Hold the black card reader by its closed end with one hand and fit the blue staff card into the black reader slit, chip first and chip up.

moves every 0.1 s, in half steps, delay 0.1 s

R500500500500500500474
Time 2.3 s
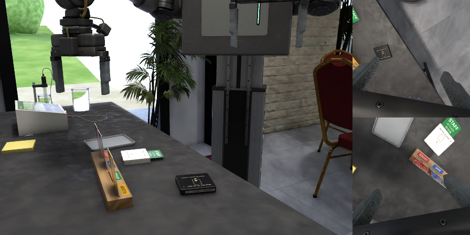C514 R448528424500600500595500469110e429438479 L546503402500600500595500470110e604425419

R502500499500498500500 L497502499500506500500
R505498497500496500500 L494508497500514500500e490488507
R509498495500492500500 L488516495500528500500e482478514
R512498493499488498500 L480524492500544500500e472480515
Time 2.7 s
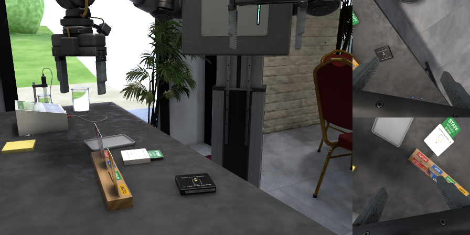C514 R449528424500600500596500472084e429438478 L545505401500600500591500459110e602423421

R516498492501486497500 L475528491500554500500e468496508
R517498489501486497500 L472532490500560500500e468508503
R517498489499486498500 L473534487500562500500e470520498
R519496488499484498500 L473536487500562500500
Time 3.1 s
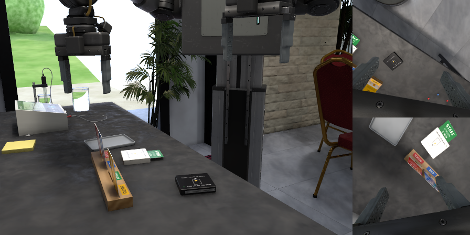C514 R452528422502600500598499481084e431438477 L540510399500600500570500429110e596423422

R519496490499484498500 L471534488498562501500
R519496490501484497500 L472534490498562501500
R518496491501484497500 L474532489500562500500
R519496488499484498500 L471534488500564500500
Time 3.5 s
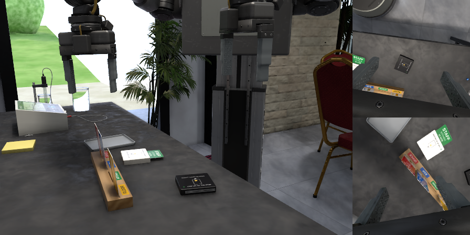C514 R456527420503600501600497493084e434437475 L534518397500600500531500405110e589427422

R517498489499484498500 L473534487500562500500
R518498491501484497500 L474534489498560501500
R518498491501484497500 L472534490499562503500
R519496488499484498500 L471534488500562500500e468534503
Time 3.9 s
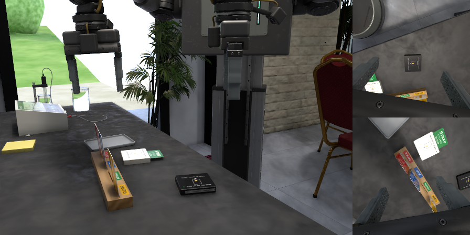C514 R460526417505600501600495505084e437437473 L528525394500600500485500401110e581431423

R517496489499484498500 L473532487500562500500e468546499
R518496491501484497500 L471534488500562500500e471544502
R519498490501484497500 L471534488498562501500e468546503
R519496488499484498500 L471534488498562501500e464550505
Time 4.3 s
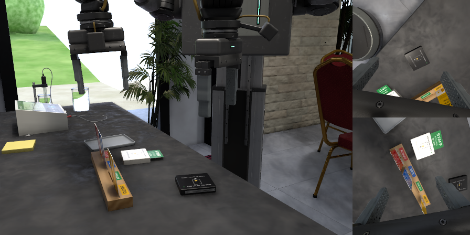C514 R463526415506600502598494517084e440436470 L522532391500600500443500418110e573440423

R518496491499484498500 L472534490500562500500e463546511
R518496491499484498500 L474534489500564500500e460546514
R517498489501486497500 L474534489498562501500e460546519
R517498489501486497500 L474532489498558501500e461544521
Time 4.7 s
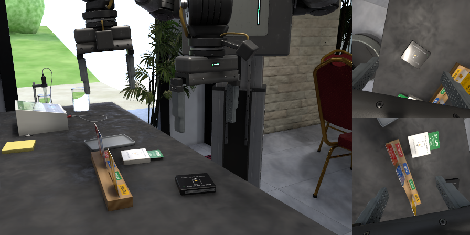C514 R467525413507600502596492528084e443436468 L516540389500600501412500452110e565450426

R514498493499488498500 L477526492498548501500e467534522
R509498495500492500500 L485516492498534501500e478520514
R506498499500496500500 L492510497500518500500e489506508
Le496498505
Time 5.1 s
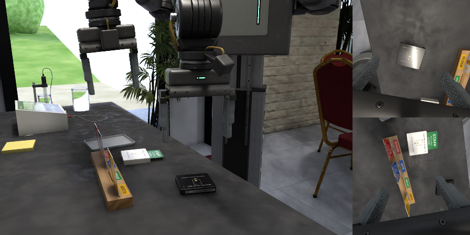C514 R470525411508600503593491536084e446436466 L512545387500600500402500482110e558457429

hold
hold
R500502500500500500460 L500502500498500501494
R494510497500500500460 L499510503
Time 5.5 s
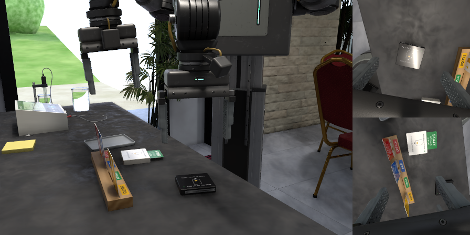C514 R470525411508600503593491536084e446436466 L512545387500600500401500483110e557457430

R486520494501500502460 L499520507
R475538491499500503472 L499540514e500536500
R468552487497500504500 L498556522
R467564488 L497566524
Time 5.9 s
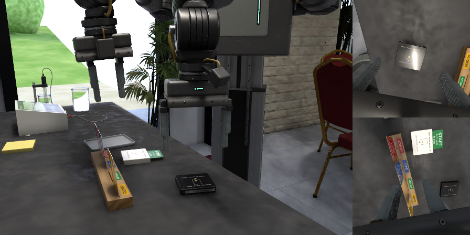C514 R466531410507600503593492536040e447439465 L511551389500600500401499483104e558460429

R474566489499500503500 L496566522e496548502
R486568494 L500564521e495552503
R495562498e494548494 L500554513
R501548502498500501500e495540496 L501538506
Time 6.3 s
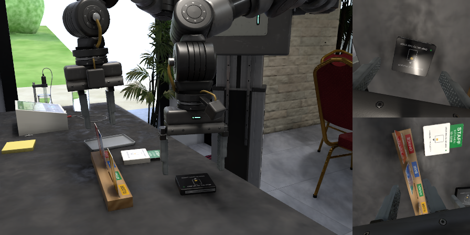C514 R461545408506600503593494536040e446448463 L511565394500600500401500483104e558471430

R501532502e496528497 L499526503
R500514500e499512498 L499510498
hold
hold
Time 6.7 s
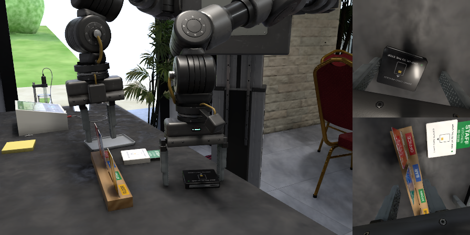C514 R461551408505600502593494536040e446455462 L511570394500600500401500483104e556476431

hold
L501500502
L504500507500502500500
L507500514500506500500
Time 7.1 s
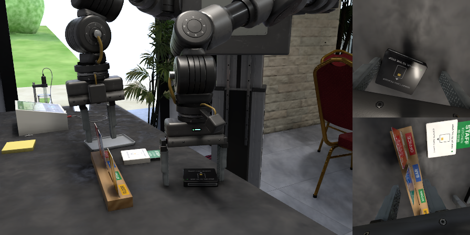C514 R461551408505600502593494536040e446455462 L511570395500600500401500483104e557476431

L512500523500512500500e528494476
L517500527500516500500
L513500525500514500500
L509500518500510500500
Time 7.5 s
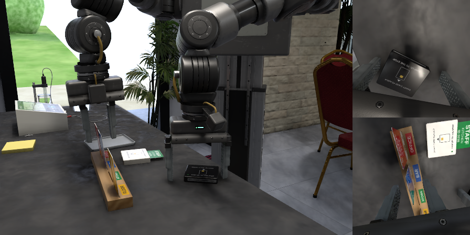C514 R461551408505600502593494536040e446455462 L514570399500600499400500492104e562474426

L504500512
hold
hold
hold
R501500502500500500460 L502500499502500499460
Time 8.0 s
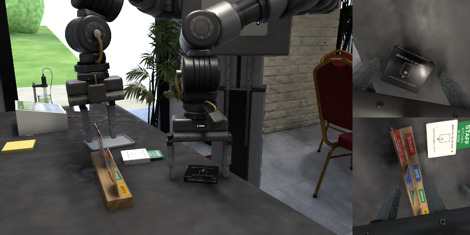C514 R461551408505600502593494536040e446455462 L514570401500600499400500495104e565473425

L500500500502500499460
L500500500500500500460
L501500502500500500460
L500500500500500500460
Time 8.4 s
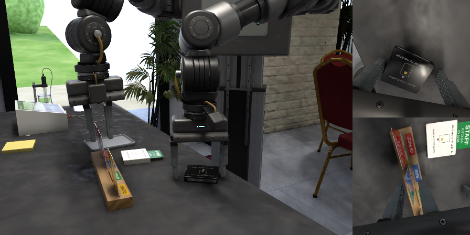C514 R461551408505600502593494536019e446455462 L514570401500600500400500495083e564473425

L500500500500500500490
L500500500498500501490
L500500500500500500490
hold
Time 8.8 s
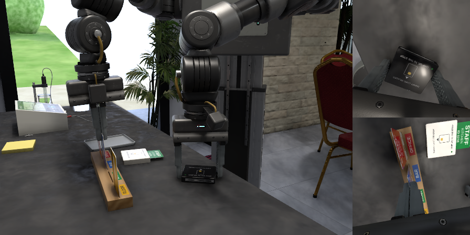C514 R462551408505600502593494536000e446455462 L514570401500600500400500495075e564473425

hold
hold
hold
L500500500500500500523
hold
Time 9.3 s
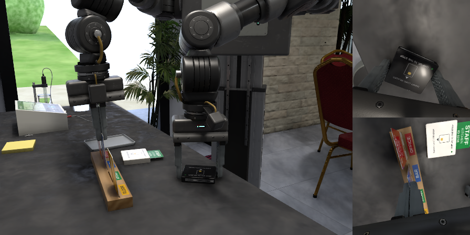C514 R462551408505600502593494536000e445455462 L514570401500600500400500495075e564473425

hold
hold
L502498504498502501500
L502500508500508500500
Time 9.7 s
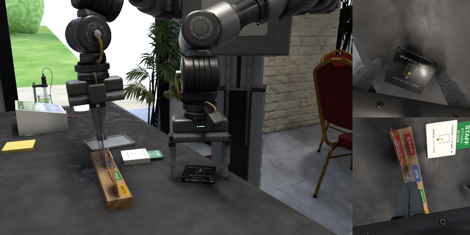C514 R462551408505600502593494536000e445455462 L514570401500600500400500495098e564473425

L502500512500516500500
L504500520500522500500
L504500520500522500500
L504500516500520500500
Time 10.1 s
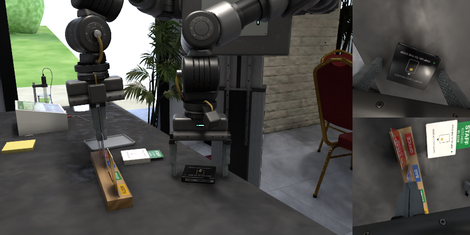C514 R461551408505600502593494536000e445455462 L515570404500600500400500506098e566472424

L503500510500512500500
hold
hold
hold
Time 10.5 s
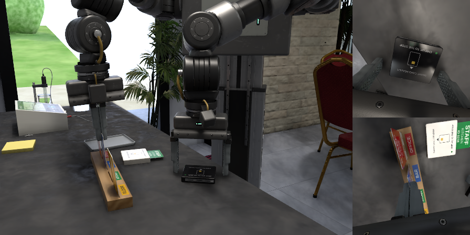C514 R462551408505600502593494536000e445455462 L515570406500600500401500515098e566471423

L500498500500500500460
L500498500500500500460
L500500500500500500460
L500500500500500500460
L501500502500500500490
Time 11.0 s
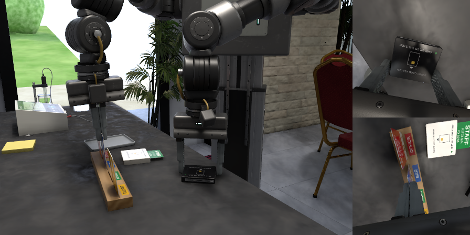C514 R462551408505600502593494536000e446455462 L515570406500600500401500515070e566471423

L501500502500500500490
L500500500500500500490
hold
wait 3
R500490500 L500488500
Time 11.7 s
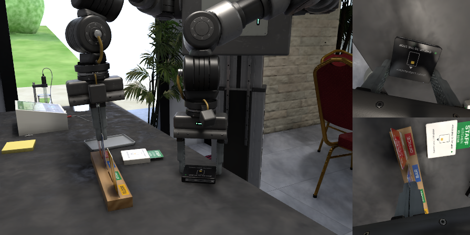C514 R462551408505600502593494536000e446455462 L515570406500600500401500515069e567471423

R500480500 L501476502
R502458499 L504460507501506502500
R503438501 L510450515499512503500
R509418504502500499500 L518448525499520503500
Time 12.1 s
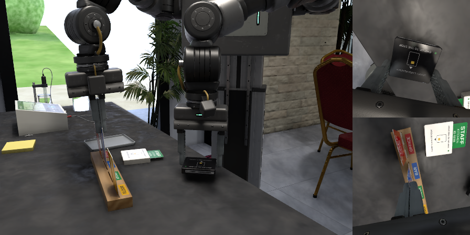C514 R462545408505600502593494536000e445452463 L516564407499600500402499518069e568467422

R516412509502500495500 L523454535500528504500
R527428517507502483500e492458515 L526460541500534504500
R536454526512504471500e483482516 L527464542500536504500
R546478535517506459500e473510514 L528466544500536504500
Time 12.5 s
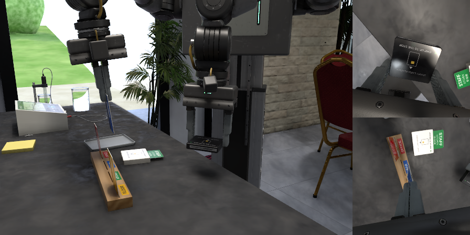C514 R466529411513599505593486535000e444442466 L521554415496600499408497539069e576457418

R553492540519508451500e462530518 L528466544501536506500
R555496541519508447500 L528464544499536507500e539456493
R556496543519508447500 L529464546500538504500e536458495
R555494543520508449500 L529464546500536504500e534464496
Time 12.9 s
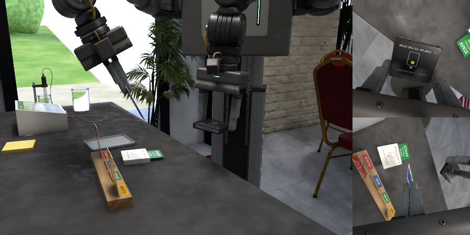C514 R477526419547587516583451526000e437446469 L527547424491600500422493562069e585449416

R554494542519508447500 L528464544500536504500
R555494539519508447500 L528464544500536504500
R553494540519508447500 L528466544500536504500
R553492540521508446500 L528464544499536507500
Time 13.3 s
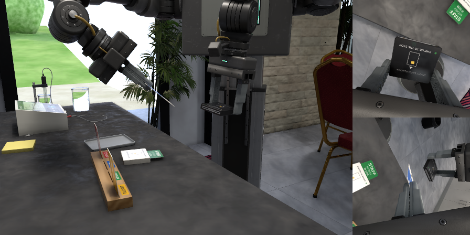C514 R489525427576561523560421512000e428460474 L532539433488599502441491581069e591442416

R550490539519508447500 L529464546499536507500
R551490536518508452500 L529464546500536504500
R550492535516508458500 L527466542500534504500
R552496529513506468500 L522472533500528504500
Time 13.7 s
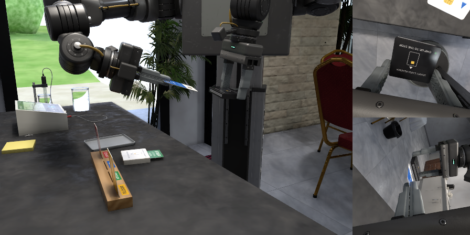C514 R499523435593527525529404498000e422479482 L538532443484599505465490593069e598436416

R552500522506502481500 L516480526501522502500
R545502512503500492500 L510488515501512502500
R532504508
R515502503 L501500502500502500500
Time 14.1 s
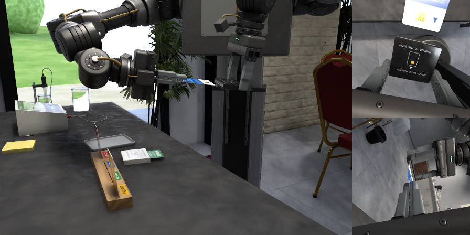C514 R509523439596515524517402493000e422493486 L541528448483598507478489597069e601432416

R505500502499502498500
hold
hold
hold
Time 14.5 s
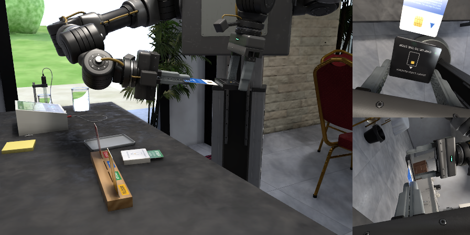C514 R510523440596514523516402493000e422495487 L541528448483598507479489597069e601432416

R505502502
R509502504
R511502503
R511502503
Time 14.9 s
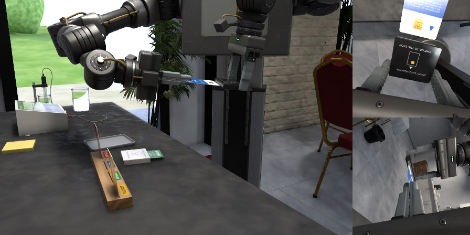C514 R511523440596514523516402493000e422496487 L541528448483598507479489597069e601432416

R511502503
R511502503
R510500502
R508502503
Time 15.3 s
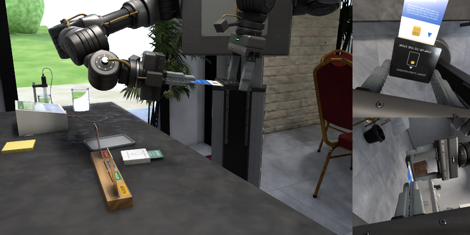C514 R514523441596514523516402493000e423497487 L542528448483598507479489597069e601432416

R510502502
R510502502
R507500501
hold
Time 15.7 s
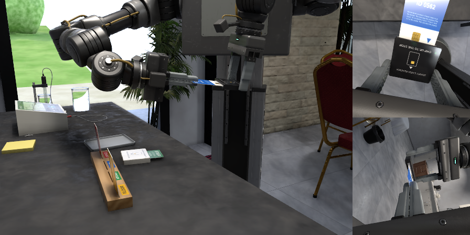C514 R515524441596514523516402493000e424498487 L541528448483598507478489597069e601432416

hold
hold
R510502502
R521504505
R529504507
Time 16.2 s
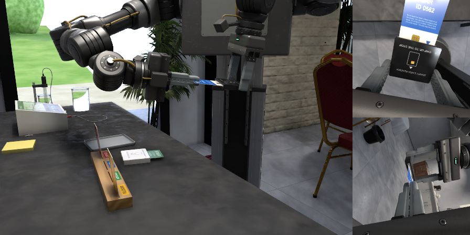C514 R517524441596514524516402493000e424498487 L541528448484598507478489597069e601432416

R533504507
R533506507
R533506507500500500500e509508495
R531506506
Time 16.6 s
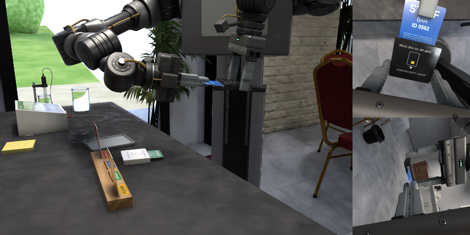C514 R524525443596514524516402493000e426501486 L542528448484598507478489597069e601432416

R525504505
R521504505
R519502506
R518502504
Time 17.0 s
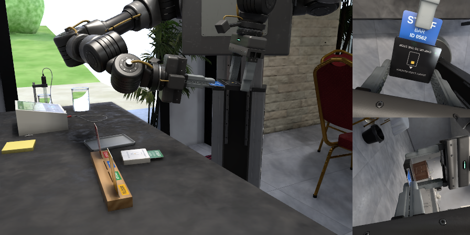C514 R526525444596514523516402493000e427502486 L543529448485599507478489597069e601432416

hold
R505500502
R498498501
R493498499
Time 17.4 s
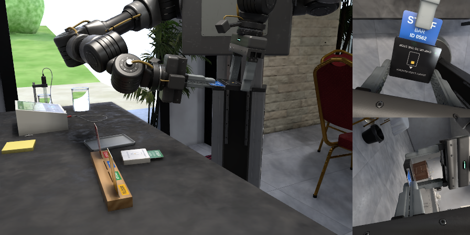C514 R526525443596514523516402493000e427503486 L542529448484599507478489597069e601432416

R490498498
hold
hold
hold
R497500499500500500532
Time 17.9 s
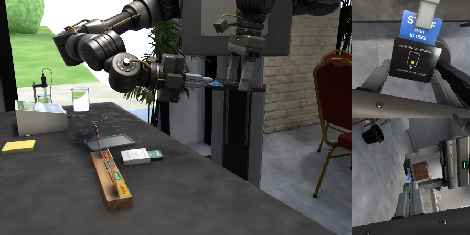C514 R525525443596514524516402493000e427502486 L541528448483598507478489597069e601432416

hold
hold
hold
hold
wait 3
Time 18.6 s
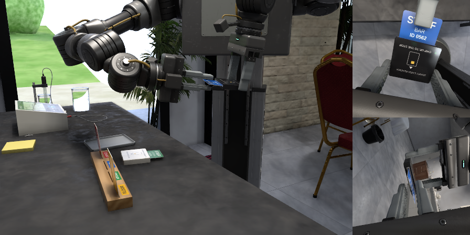C514 R524525443596514523516402493024e427502486 L541528448483598507479489597069e601432416

hold
hold
R495500498
R485498497 L504500500
R465494494 L509502500500498500500
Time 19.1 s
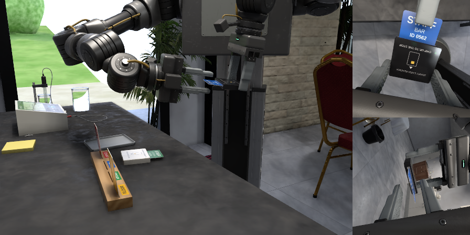C514 R524525443596514524516402493032e426501486 L541528448483598507479489597069e601432416

R445492486 L512504501500496500500
R426488480 L504512491501490497500e499504498
R415486480 L490522473501480497500e490510498
R415488481 L474532455502466495500
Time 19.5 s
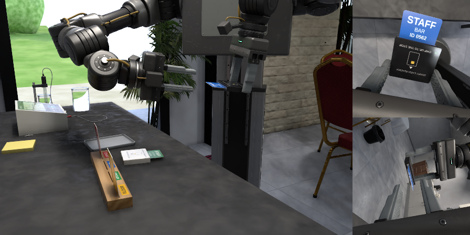C514 R511523440596514523516402493032e423496487 L543530446484598507473489596069e602433416

R433490484 L463542438501456493500
R456492489 L455546429501450493500
R481496494 L453548428501448493500
L453548428501448493500
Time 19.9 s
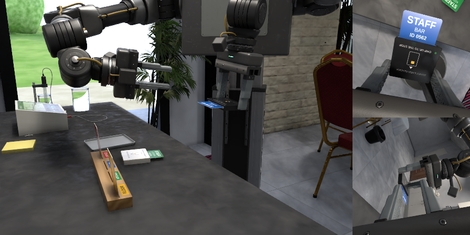C514 R498521437596514523516402493032e420487486 L533541431488599503439490579069e594442415

R501500502 L451548429498448492500
L451548429498448492500
L452548430500448491500
L452548430501448493500
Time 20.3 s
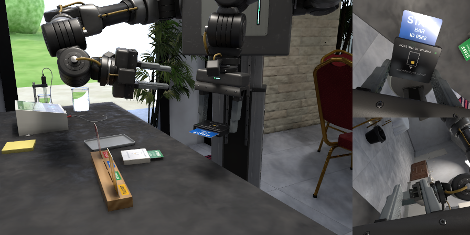C514 R498521437596514523516402493032e420487486 L525550418493600501416494554069e585450416

L455548431499450494500
L459550440499456494500
L467552454499466494500
R500500500 L480550470498478496500
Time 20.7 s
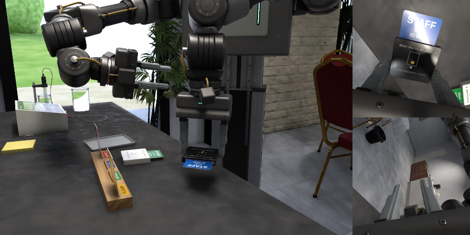C514 R498521437596514524516402493032e420487486 L516561404499600501403499523069e571462421

L490544485497490499500
L497532495498496501500
L500520500
L500508500
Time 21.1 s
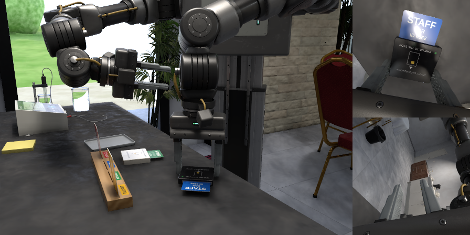C514 R498521437596514523516402493032e421487486 L514569401500600500401500515069e564472425

hold
hold
hold
L500500500500500500529
hold
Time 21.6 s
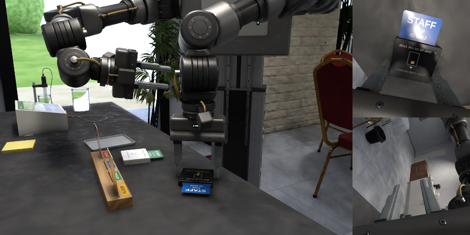C514 R498521437596514524516402493032e421487486 L513570402500600500401500515069e564472425

hold
hold
hold
hold
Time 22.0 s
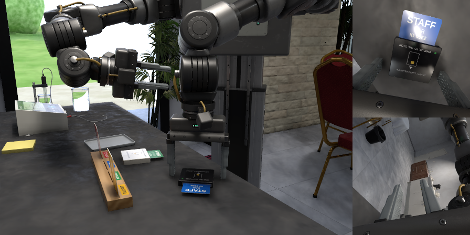C514 R498521437596514524516402493032e421487486 L513570401500600500401500515098e564472425

L503496501
L501486502
L500472500
L502448499
L502428499e511442492
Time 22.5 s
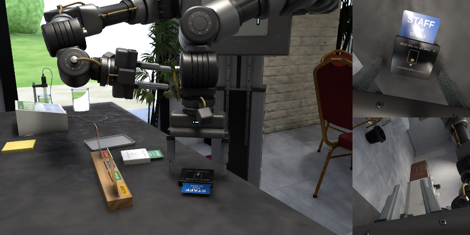C514 R498521437596514524516402493032e421487486 L513567402500600500401500515098e564470425

L500416500e511432494
L501416502
L501434502
L501458502
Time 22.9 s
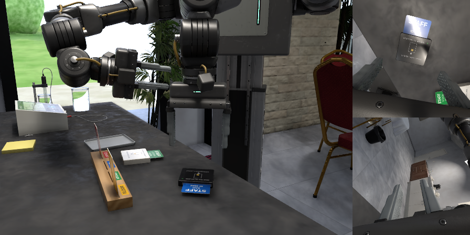C514 R498521437596514524516402493032e421487486 L514551402500600499401500515098e567457423

L500480500
hold
hold
hold
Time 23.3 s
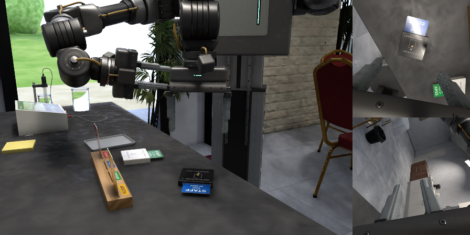C514 R498521437596514524516402493032e421487486 L514545402500600500401500515098e568453423

hold
hold
hold
hold
